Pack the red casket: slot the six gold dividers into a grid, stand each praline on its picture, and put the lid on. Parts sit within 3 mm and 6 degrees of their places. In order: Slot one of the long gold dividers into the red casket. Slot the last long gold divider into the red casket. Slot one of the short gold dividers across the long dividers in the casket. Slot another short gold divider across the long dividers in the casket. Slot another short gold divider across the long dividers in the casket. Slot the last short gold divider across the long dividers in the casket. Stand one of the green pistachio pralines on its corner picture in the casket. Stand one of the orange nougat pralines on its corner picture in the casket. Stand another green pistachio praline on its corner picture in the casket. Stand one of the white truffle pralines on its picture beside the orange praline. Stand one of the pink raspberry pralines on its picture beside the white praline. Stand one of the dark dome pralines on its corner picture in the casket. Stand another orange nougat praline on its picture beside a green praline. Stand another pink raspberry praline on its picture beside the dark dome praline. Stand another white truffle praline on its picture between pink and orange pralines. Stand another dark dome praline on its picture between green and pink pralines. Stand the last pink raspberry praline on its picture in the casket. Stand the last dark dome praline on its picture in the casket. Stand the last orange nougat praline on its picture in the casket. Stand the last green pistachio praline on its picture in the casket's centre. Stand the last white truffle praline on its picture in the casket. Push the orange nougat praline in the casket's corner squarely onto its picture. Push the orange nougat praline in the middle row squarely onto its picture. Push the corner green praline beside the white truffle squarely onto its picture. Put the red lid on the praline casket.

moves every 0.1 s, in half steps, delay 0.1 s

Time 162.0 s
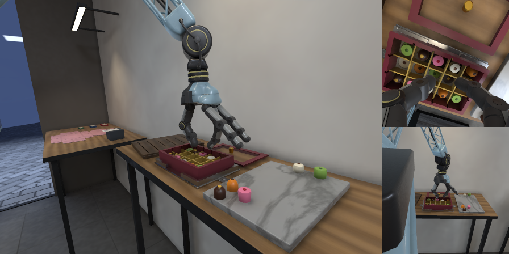C510 R508536384501600499586499450033t500471676i530625657m500527678r470624657e428381384

R535500397500420500500
R533500400501420498500
R532498401500420497500
R531500403500422497500
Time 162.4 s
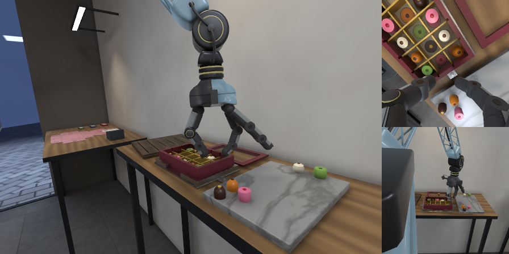C510 R515536363502600500600498504033t500471676i530625657m500527678r470624657e435381365

R532500404500422500500
R531500408500426500500
R529502412501432498500
R523508430501450498500
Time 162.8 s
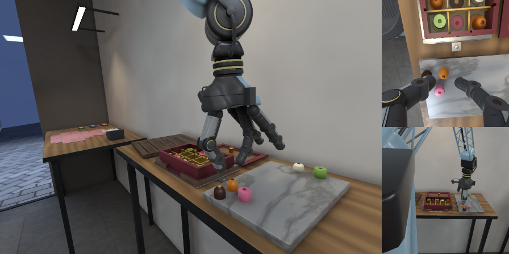C510 R521536344502600501583498555033t500471676i530625657m500527678r470624657e439383347

R515516446500470500500
R513520470
R505516484
R502510494
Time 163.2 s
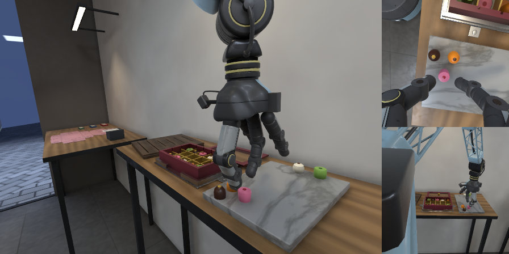C510 R524539334501600502571498570033t500471676i530625657m500527678r470624657e442386336

hold
hold
hold
hold
R498506499
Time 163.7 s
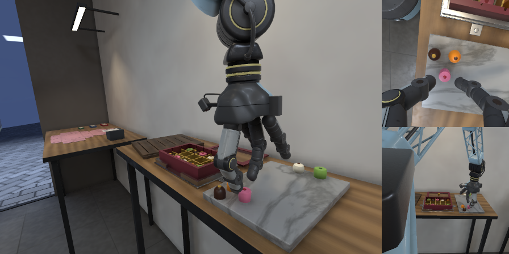C510 R525540334502600502572498570033t500471676i530625657m500527678r470624657e443387336

R500514500
R500522500
R500524500
R498522499
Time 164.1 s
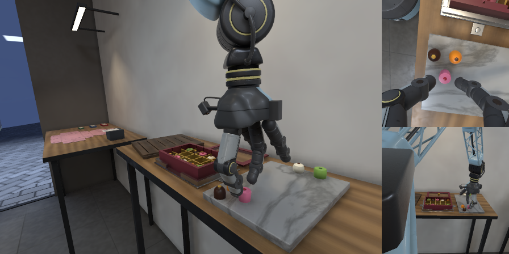C510 R525543334502600502572498570033t500471676i530625657m500527678r470624657e444389336

R500516500t500502500m500499500
R500510500t500505500m500496500
Rt500505500
Rt500505500m500496500
